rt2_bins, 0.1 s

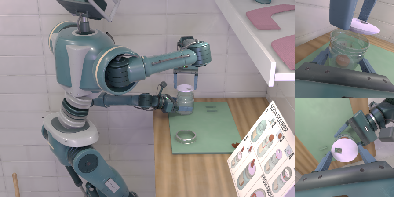R 492 -61 144, 0 1 -100, -73 68 0, 80. L 496 -63 48, 94 -25 -25, -26 -97 -1, 84. Base. Camera -697 -1532 961, 50 75 -42, 83 -56 -1

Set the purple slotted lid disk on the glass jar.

0 128 127 124 119 137 127 83 128 128 128 128 128 128 83 128 128 128
